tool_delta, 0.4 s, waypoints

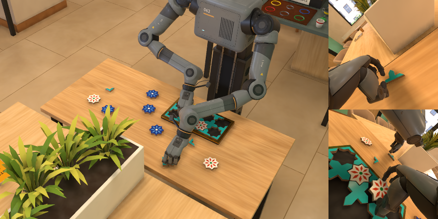R 146 1320 1401, -1 100 0, -34 0 -94, 32, tips 16 13 112, 27 79 114, 6 45 64, -14 43 58. L 70 1333 1118, 0 100 0, 54 0 84, 6, tips 17 -30 108, 25 -62 109, 6 -43 75, -13 -40 66. Base. Camera 1364, 2 67 74, 100 -3 0

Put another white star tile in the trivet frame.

R504498501501501499485t501510498i500491498m500500500r500500500 L500496505501499499501t500500500i500499500m500500499r500500500 B500500500
